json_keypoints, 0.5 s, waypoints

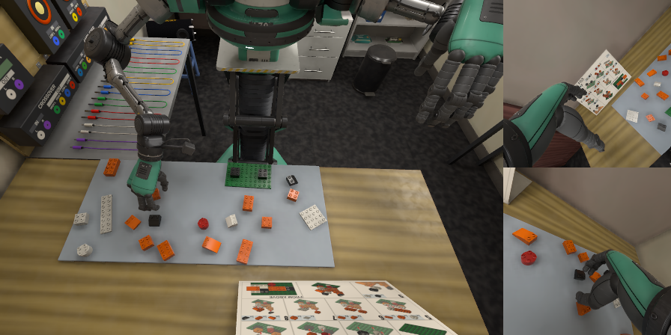R 491 -275 102, 0 -1 -100, 95 -30 0, 43, tips 15 17 124, 23 76 125, 7 76 125, -10 40 66, -21 40 59. L 458 261 486, 0 0 -100, -97 25 0, 96, tips 15 12 123, 21 -106 124, 4 -106 125, -13 -107 122, -28 -104 102. Base. Camera 773 -18 739, -53 1 -85, -3 100 3
{"right": {"points": [491.1, -274.0, 222.3, 460.3, -266.0, 102.3, 520.9, -284.9, 102.3], "thumb": [15.2, 17.4, 124.4], "index": [23.4, 76.1, 125.5], "middle": [6.8, 75.7, 124.9], "ring": [-9.8, 40.2, 65.8], "little": [-21.4, 39.5, 59.3]}, "left": {"points": [458.0, 261.7, 606.0, 402.0, 276.1, 485.9, 514.1, 246.6, 486.0], "thumb": [15.1, 12.0, 123.1], "index": [21.1, -105.7, 124.2], "middle": [4.0, -106.2, 125.3], "ring": [-12.5, -106.9, 121.6], "little": [-28.1, -104.4, 102.2]}, "base": [0.0, 0.0, 0.000]}

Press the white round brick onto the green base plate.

{"right": {"points": [592.6, -435.1, 214.7, 563.8, -421.7, 94.7, 620.8, -450.2, 94.8], "thumb": [15.2, 17.5, 124.4], "index": [23.4, 76.0, 125.5], "middle": [6.8, 75.8, 124.9], "ring": [-9.8, 40.2, 65.9], "little": [-21.2, 39.5, 59.5]}, "left": {"points": [458.0, 261.8, 605.9, 401.9, 276.2, 485.9, 514.1, 246.7, 486.0]}}
